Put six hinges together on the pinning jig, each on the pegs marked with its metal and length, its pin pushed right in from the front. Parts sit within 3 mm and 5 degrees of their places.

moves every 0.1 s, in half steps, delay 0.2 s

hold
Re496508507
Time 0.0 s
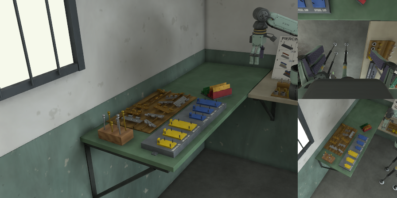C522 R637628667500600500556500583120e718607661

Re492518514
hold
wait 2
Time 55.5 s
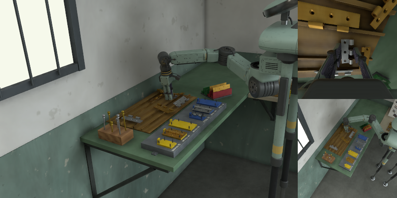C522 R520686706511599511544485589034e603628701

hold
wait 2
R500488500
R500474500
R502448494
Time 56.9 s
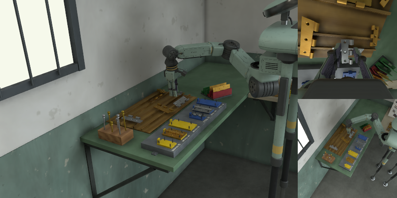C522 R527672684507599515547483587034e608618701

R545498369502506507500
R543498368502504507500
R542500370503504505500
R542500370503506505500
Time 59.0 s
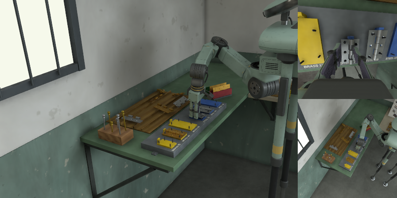C522 R548678621498597523556482581034e587611689

hold
hold
R500502500500500500510
R500502500500500500506
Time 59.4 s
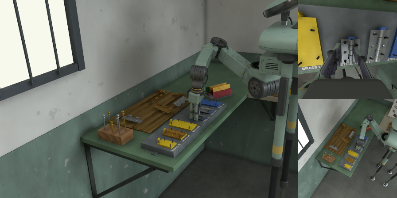C522 R548679621498597523556482581034e586611689

hold
hold
hold
hold
R500492500
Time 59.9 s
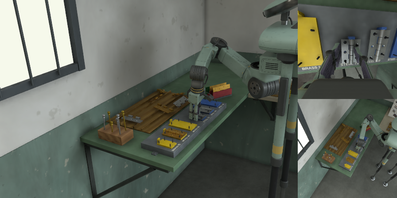C522 R548679621498597523556482581040e586611689

R499480502
R493464511498500499500
R485456525496500499540
R469468556495500497540
R453486585493500496540
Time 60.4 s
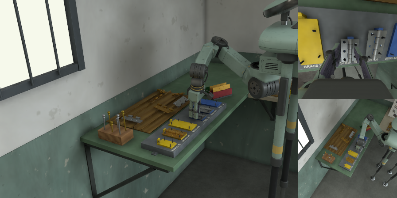C522 R547675622498597523556482581040e588610689

R442498605491502496540
R439502608490502497500
R436504611490500497500
R436504611490500497500
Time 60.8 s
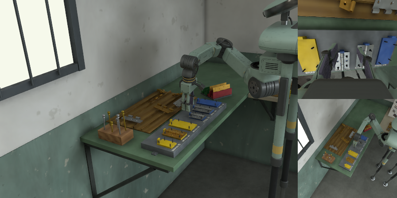C522 R539671637501599517556485582059e596615695

R436504611490500497500
R438504610490502497500
R438504610492502498500e490504497
R438504610492500498500e484488492
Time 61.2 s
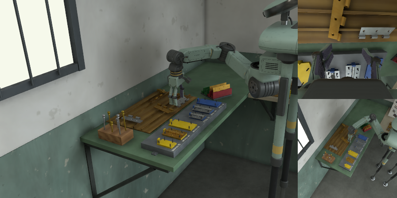C522 R525672662504600508556491583084e601623700

R436502609492500498500e471488486
R434500611490500497500e455508484
R434502609490502497500e442516479
R440506602492500498500
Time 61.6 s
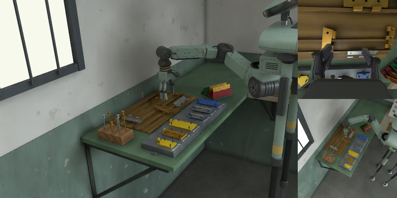C522 R514672682506600502556495583084e598622698

R452512582496500499500
R463520561498500499500
R480518530500500500500
R491512512
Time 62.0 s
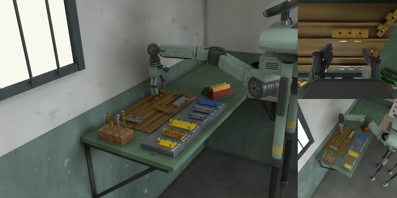C522 R502673703509599494557500582084e586626693

hold
R499502498
hold
hold
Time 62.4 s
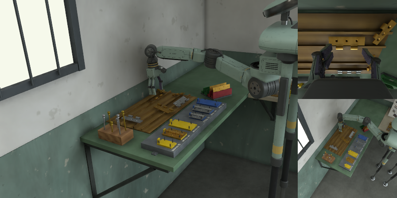C522 R500676707509599494557500582084e582627692

hold
R501512498
R501524496
R501532496
R501528496
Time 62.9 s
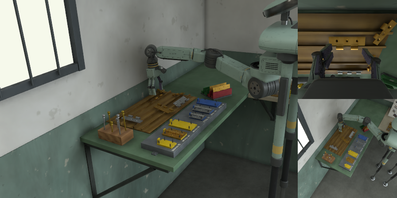C522 R500678706509599494557500582084e583628692

R501522498
R502516499
R500508500
R500504500
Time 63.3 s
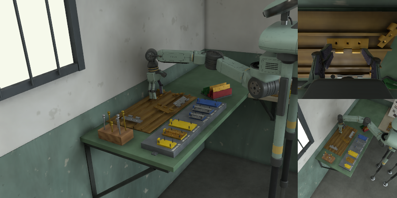C522 R500683706509599494557500582084e583630693

hold
R500502500500500500482
R500500500
hold
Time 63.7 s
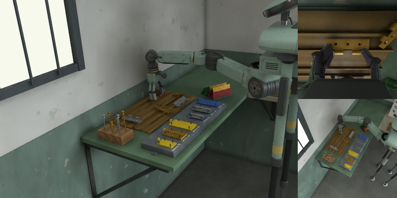C522 R500684706509599494557500582084e583631693

hold
hold
hold
hold
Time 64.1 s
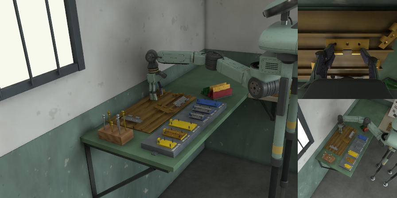C522 R500684706509599494557500582074e583631693

R500500500500500500490
hold
hold
hold
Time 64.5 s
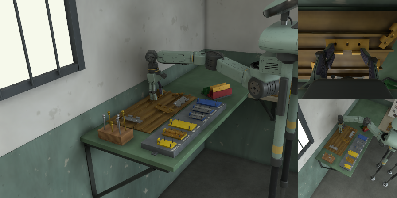C522 R500684706509599494557500582073e583631693

hold
R500488500
R501472498
R502448492501504498500
R505432481502510499500
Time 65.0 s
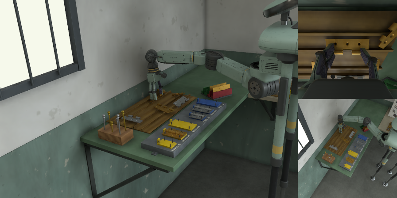C522 R500683706509599494557500582073e583631693

R514442446507524498500
R528468410511538497500
R533488381513550497500
R537496367513556497500
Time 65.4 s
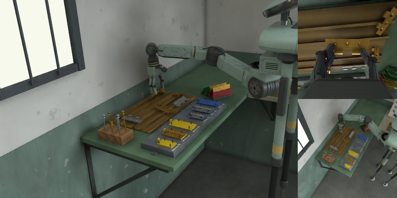C522 R502672699509599497566496575073e585624693

R537500365513558497500
R537500365515560498500
R540500362516560500500
R540500362516560502500
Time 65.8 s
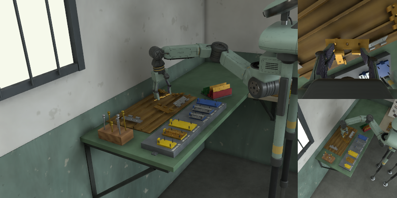C522 R509671672511599504589489544073e590619694

R538500361516560502500
R538500363515558504500e457472460
R538500363515558504500e450482456
R538500361517558506500e436496450
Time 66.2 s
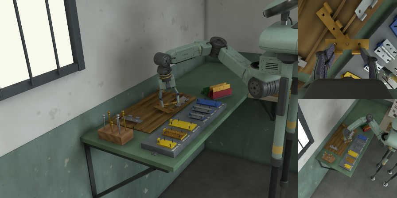C522 R517671645512599512599487502073e586611688

R537500365517558506500e430498443
R536502371516554508500e435490433
R530508394513546507500e441504441
R522514423509534504500e451516456
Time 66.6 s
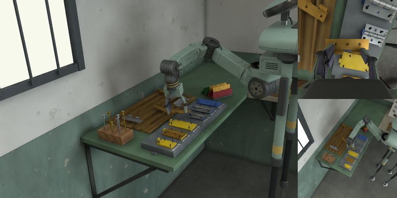C522 R525671617514597518592494462073e574608678

R511514459503520503500e473516478
R504510486
R501504498
hold
